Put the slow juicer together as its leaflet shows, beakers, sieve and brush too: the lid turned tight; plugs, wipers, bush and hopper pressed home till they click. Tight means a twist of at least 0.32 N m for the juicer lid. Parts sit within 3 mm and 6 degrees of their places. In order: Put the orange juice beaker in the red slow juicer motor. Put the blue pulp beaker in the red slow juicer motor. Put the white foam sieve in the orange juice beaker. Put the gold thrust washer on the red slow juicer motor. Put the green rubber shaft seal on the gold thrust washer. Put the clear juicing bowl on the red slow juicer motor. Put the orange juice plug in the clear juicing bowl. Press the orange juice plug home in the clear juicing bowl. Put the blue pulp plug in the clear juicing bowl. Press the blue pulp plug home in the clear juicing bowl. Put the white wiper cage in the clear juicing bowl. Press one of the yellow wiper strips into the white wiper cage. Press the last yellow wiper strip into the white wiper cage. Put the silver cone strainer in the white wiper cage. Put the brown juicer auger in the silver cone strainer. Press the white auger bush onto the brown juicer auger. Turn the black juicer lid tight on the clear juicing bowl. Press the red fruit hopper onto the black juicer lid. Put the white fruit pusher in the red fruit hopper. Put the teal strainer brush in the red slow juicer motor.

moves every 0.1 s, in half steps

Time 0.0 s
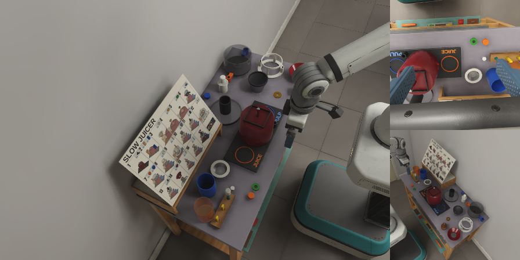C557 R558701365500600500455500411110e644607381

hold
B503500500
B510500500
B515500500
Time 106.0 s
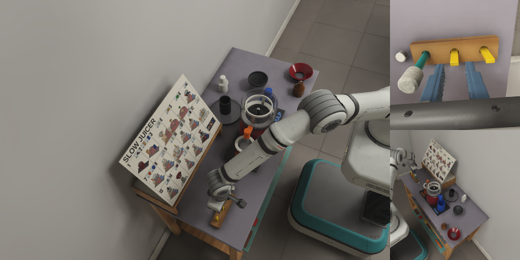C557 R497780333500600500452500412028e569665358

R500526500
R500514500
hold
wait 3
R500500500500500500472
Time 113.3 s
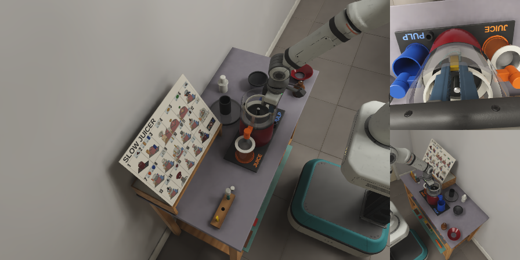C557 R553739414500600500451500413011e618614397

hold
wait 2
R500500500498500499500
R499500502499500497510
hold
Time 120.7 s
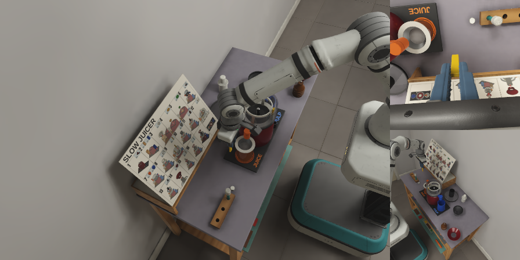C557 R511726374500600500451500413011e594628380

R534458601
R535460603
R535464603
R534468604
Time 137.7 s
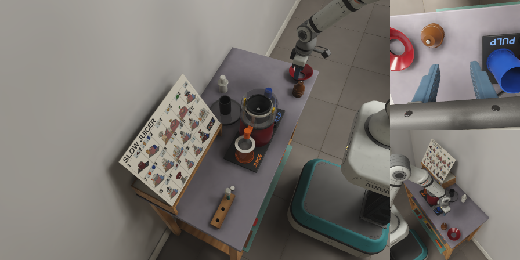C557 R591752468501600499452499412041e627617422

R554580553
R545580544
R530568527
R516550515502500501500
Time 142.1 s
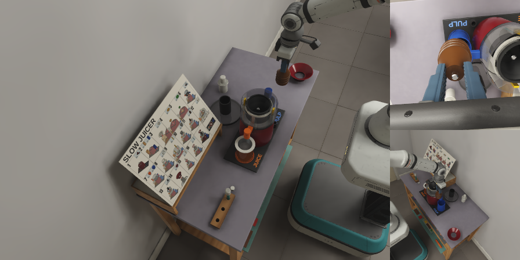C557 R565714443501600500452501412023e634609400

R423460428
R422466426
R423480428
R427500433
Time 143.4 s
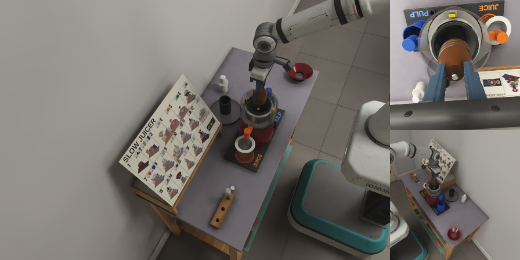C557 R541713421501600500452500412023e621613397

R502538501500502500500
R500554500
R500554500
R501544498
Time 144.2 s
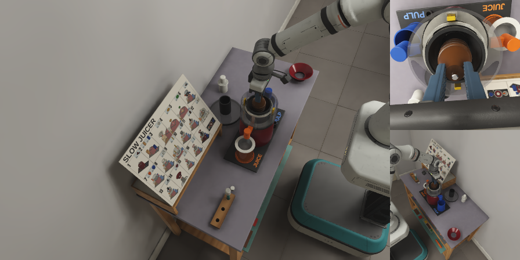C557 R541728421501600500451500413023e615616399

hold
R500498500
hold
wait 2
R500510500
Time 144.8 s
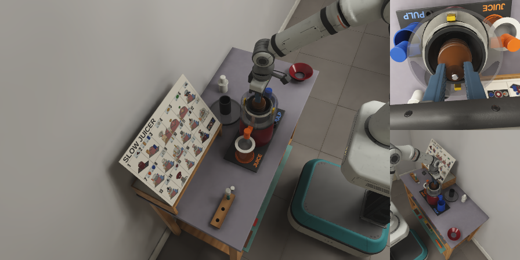C557 R541728421501600500451500413023e614616399

R500522500
R500530500
R503526499
R503520499
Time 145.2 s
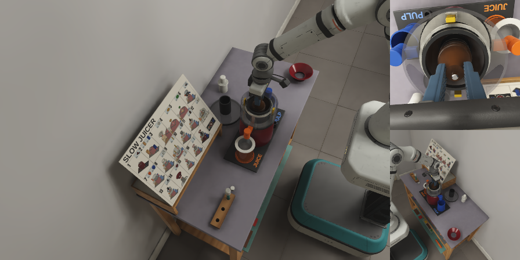C557 R541734421501600500451500413023e612617400

R500514500
hold
hold
hold
R501500498500500500513
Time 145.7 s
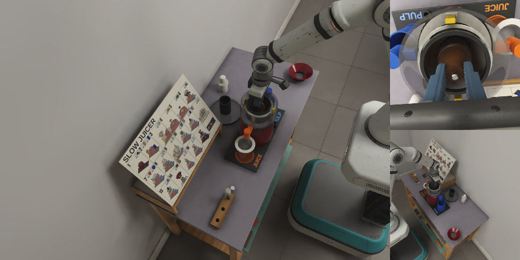C557 R541736421501600500451500413023e610618400

hold
hold
hold
hold
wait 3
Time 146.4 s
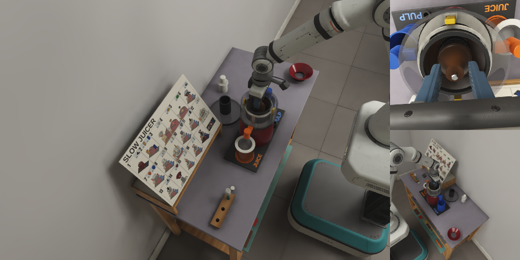C557 R541736421501600500451500413036e610618400

R500482500
R500464500
R499446497500502500500
R497440493500506500500
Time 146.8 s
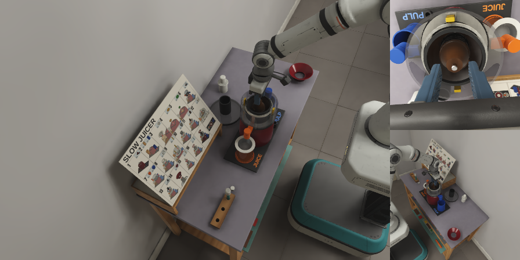C557 R541728420501600500450500413036e614616399

R491446482500514500500
R487460470500524500497
R482478459500532500500
R479496452500536500500
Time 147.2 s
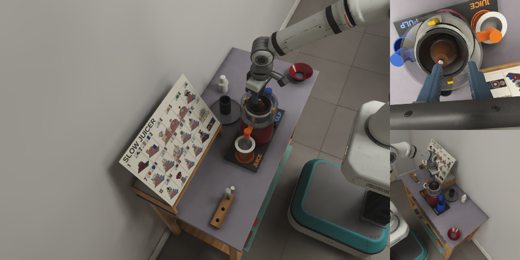C557 R538721414501600500436501423033e617614396

R477512448500538500500
R475520450500538500500
R475526450498538499500
R475530450499538502500
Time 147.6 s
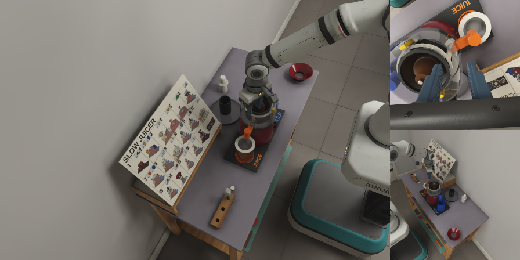C557 R533724405501600500419501441033e612616393

R475536450499538502500
R477538448500538500500
R475540450500540500500
R475542450499540502500
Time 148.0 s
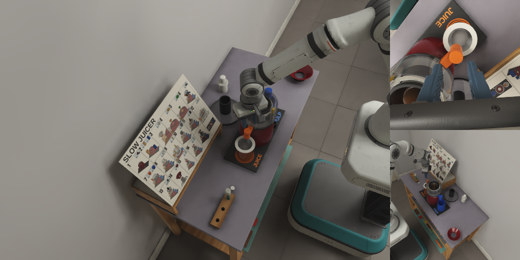C557 R527733393501600500405501468033e605620390

R478546450499538502500
R478548450500538500500
R475552450500538500500
R474552449499538502500
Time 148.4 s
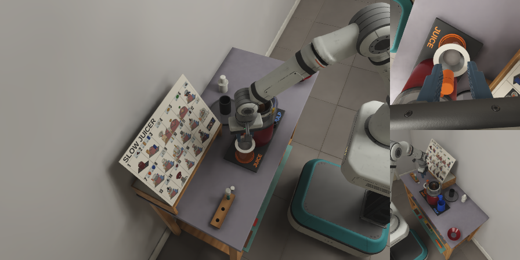C557 R523744383501600500400501495033e597625385

R475556450499538502500
R475556450500538500500
R475562450500540500500
R475564450499540502500
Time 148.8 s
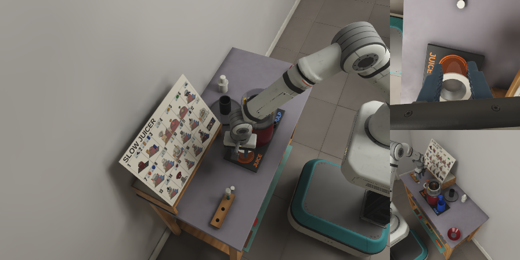C557 R518756372501600500403501523033e588633380

R478568450499538502500
R475570450500538500500
R477578448500538500500
R475586450499538502500
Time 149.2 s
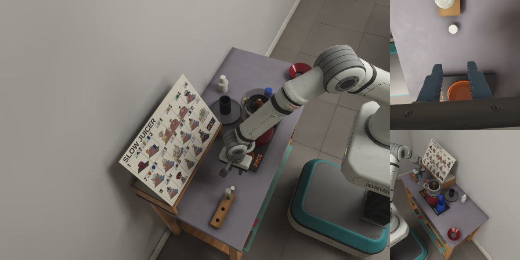C557 R513771362501600500412501548033e579644374

R479590455499534502500
R483588465500528500500
R488572478500518500500
R495550489
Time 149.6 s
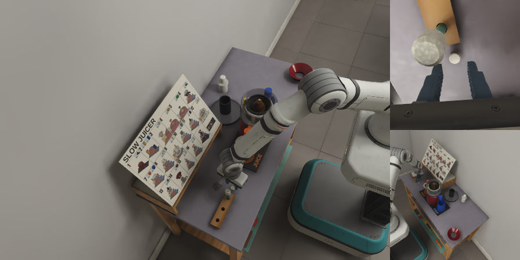C557 R510788356501600500422501563033e570657369

R499524497499502502500
R501508498
hold
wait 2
R500514500
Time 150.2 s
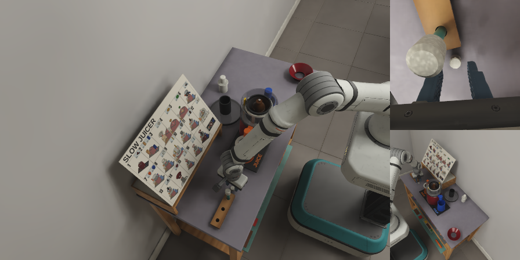C557 R510790355501600500422500563033e569660368

R500528500
R500536500
R500532500
R502520501
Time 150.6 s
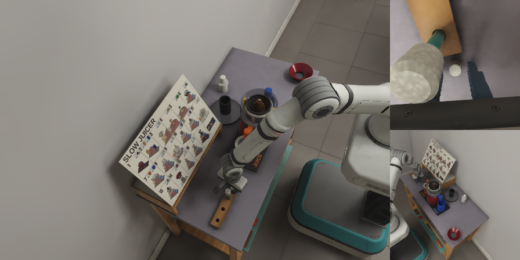C557 R510795355501600500422501563033e567664368

hold
R500500500
hold
hold
R500500500500500500467
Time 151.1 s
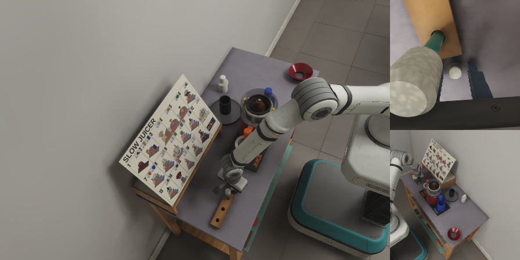C557 R510797355500600500422500563033e567665368

hold
hold
hold
hold
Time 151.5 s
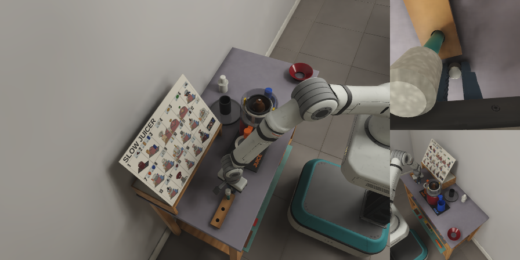C557 R510797355500600500422500563016e567665368

hold
R500488500
R502468501
R502440504
R503412507500496500500
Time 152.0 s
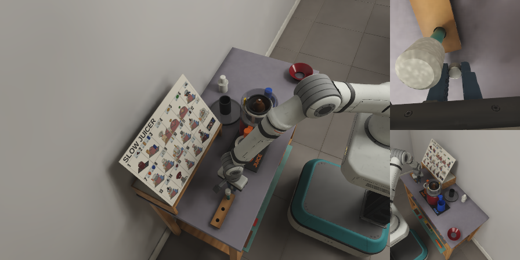C557 R510793356500600500422500563016e569660368

R507394514500492500500
R512388522500488500500
R517388533500484500500
R520392542501478498500
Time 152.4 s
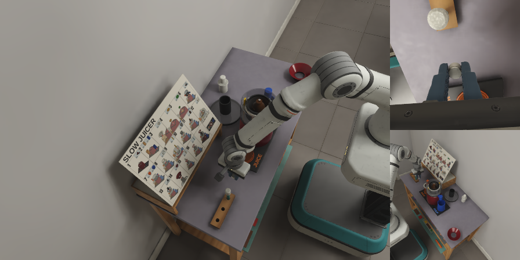C557 R512769360500600500417500556016e578645372

R525396553501472498500
R530402560501468498500
R534410568500464500500
R535420574500460500500
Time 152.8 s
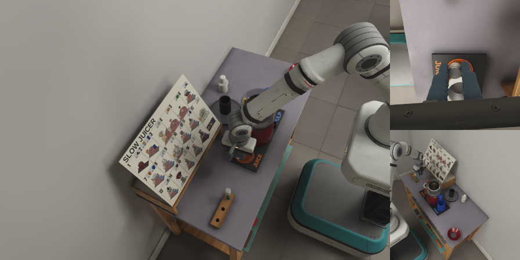C557 R518749372500600500407500537016e590631380

R537430575501460498500
R536440576501460498500
R537448575501460498500
R536454576500458500500
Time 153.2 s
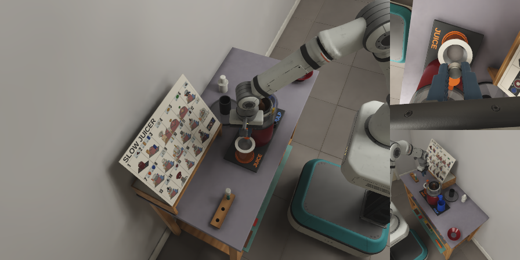C557 R525736387500600500400500509016e601622387

R536460576501458498500
R536464576501458498500
R537470575501460498500
R537474575500460500500
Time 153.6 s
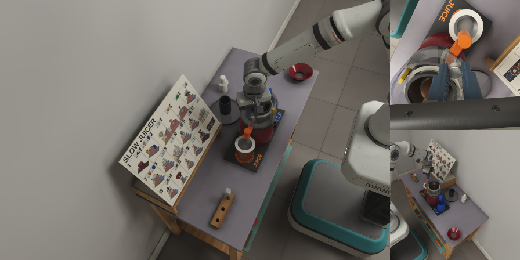C557 R532728403501600500402501480016e609618393

R535480574500460500500
R533484573500460500500
R528492562503466499500
R522500546503476499500
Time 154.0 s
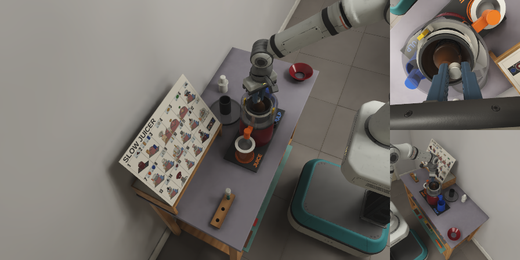C557 R539725418501600500411500454016e615615397

R512504525500486500500
R505502511500494500500
hold
hold
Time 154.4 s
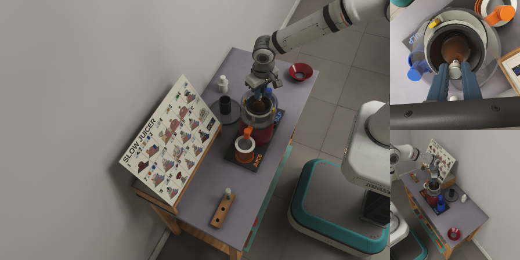C557 R541725421501600500414501449016e616615399

hold
hold
R500510500
R499520497
R501524498
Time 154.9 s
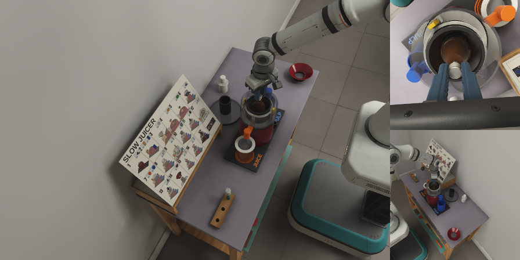C557 R541727421501600500414501449016e615616399

R501520498
R500516500
R500514500
R500510500
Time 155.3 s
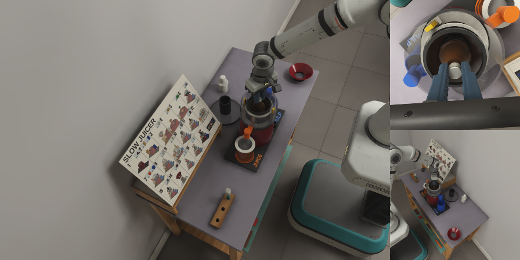C557 R541731421501600500414501449016e613617399

hold
hold
R500506500
R500516500
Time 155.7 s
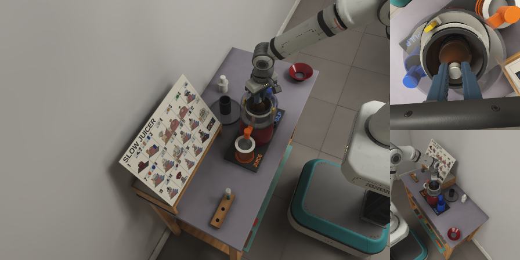C557 R541732421500600500414500449016e613617399

R500522500
R500530500
hold
hold
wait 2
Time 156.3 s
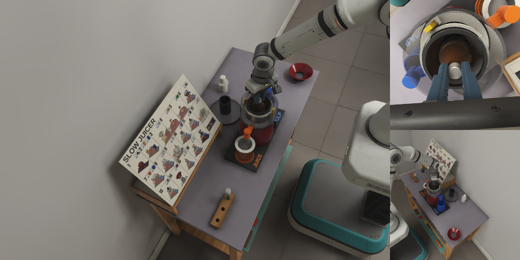C557 R541732421500600500414500449016e612617400

hold
R500522500
R500514500
R500508500
R500502500498500499514
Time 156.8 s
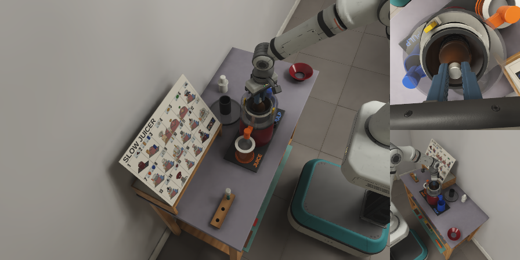C557 R541732421500600500414500449016e612617399

R500500500
hold
hold
hold
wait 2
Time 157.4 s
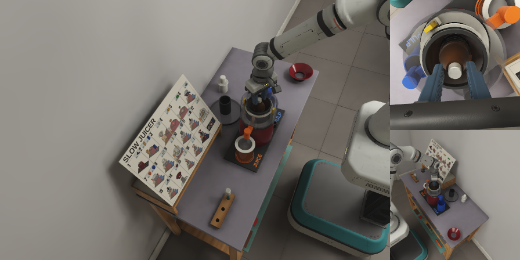C557 R541732421501600499414500449030e612617400

hold
R500482500
R499464502500498500500
R494460506500490500500
R489470512500480500540
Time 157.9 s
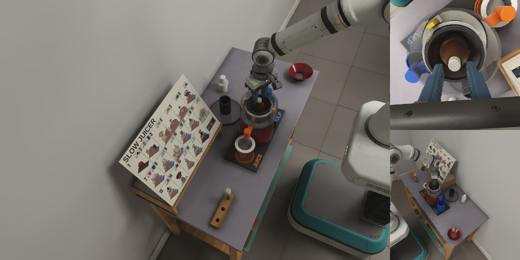C557 R540727421501600500416500446030e615616399

R483480518500470500540
R481484521500464500540
R479490524500460500537
R479494524500460500500
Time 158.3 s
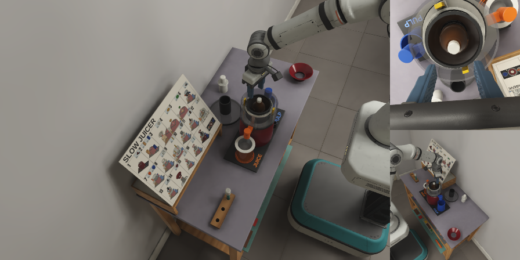C557 R537723424501600499428500430050e613617401

R479498524500460500500
R477498523500458500500
R477500523501458498500
R479502524500460500500
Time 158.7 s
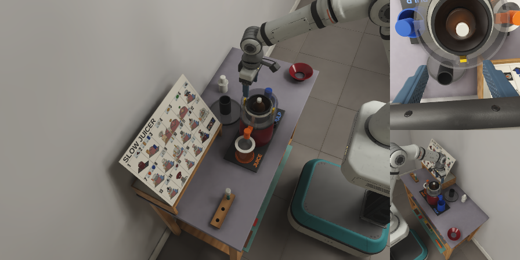C557 R532723430501600500455500411074e609619403

R479504524500460500500
R479504524502460501500
R477506523502460501500
R477508523500460500500
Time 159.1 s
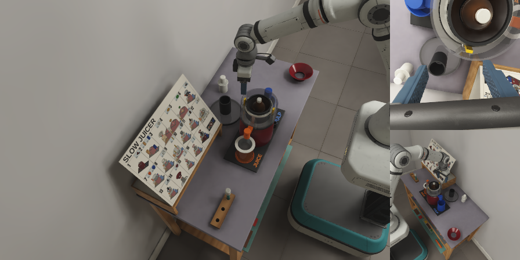C557 R528724435501600500482500402074e605622406

R479510524500458500500
R479512524500458500500
R477512523500460500500
R477514523500460500500
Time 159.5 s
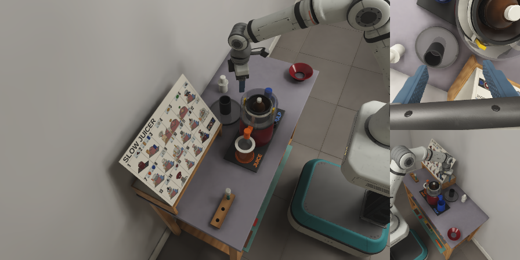C557 R523726440501600500511500401074e601626409

R477516523500460500500
R479518524502460501500
R479522524502460501500
R479524524500460500500
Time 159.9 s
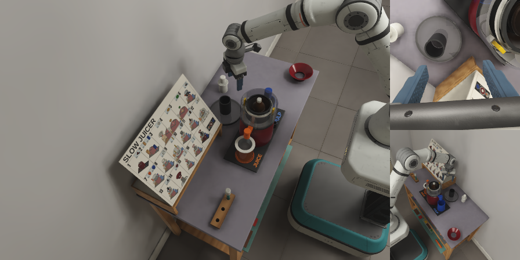C557 R519730445501600501539500408074e596630412

R479526524500458500500
R477528523500458500500
R477534523500460500500
R477542523500460500500
